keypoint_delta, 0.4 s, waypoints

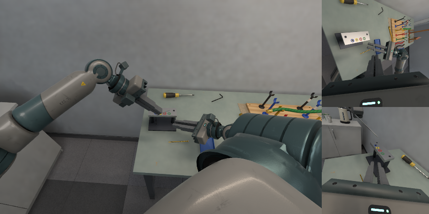R 76 592 409, -75 46 48, 53 -3 85, 13. L -11 453 378, 69 72 0, 72 -69 -7, 2. Camera 1482, 0 75 66, 100 0 0

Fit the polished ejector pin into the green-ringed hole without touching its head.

R487529490518480549531482539 L520498523487510535502498508
